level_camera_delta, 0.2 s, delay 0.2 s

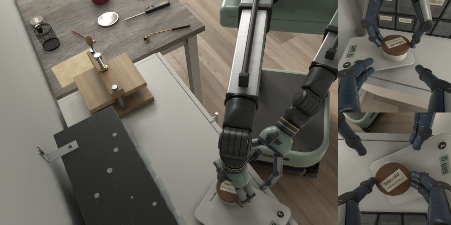R 57 836 332, 0 100 0, 54 0 -84, 74, tips 0 -49 145, 12 41 147, -12 42 147. L 114 851 381, -65 55 -53, -63 0 78, 90, tips 0 54 146, 12 -53 147, -12 -53 147. Camera 902, -11 81 58, 99 14 0

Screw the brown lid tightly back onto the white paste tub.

R497503500500617500485t500518499i500485499m500484499 L500500500500500500499t500500500i500500500m500500500
